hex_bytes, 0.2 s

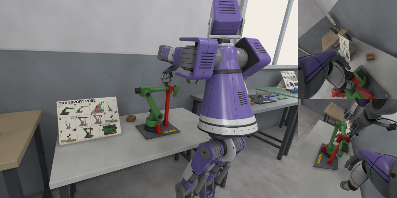R 386 224 1302, 3 100 0, -100 3 -1, 41, tips 15 19 124, 24 75 125, 6 75 126, -10 40 66. L 156 221 1251, 0 100 0, 96 0 28, 33, tips 15 -23 124, 24 -71 126, 6 -71 125, -10 -40 66. Base. Camera 614, 1 29 96, 100 -4 0

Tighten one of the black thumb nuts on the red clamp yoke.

8008008008008008009208008008008008008008008008008008008007FD80080580A80C7E2A5F800800800800800800800800800800800800800800800
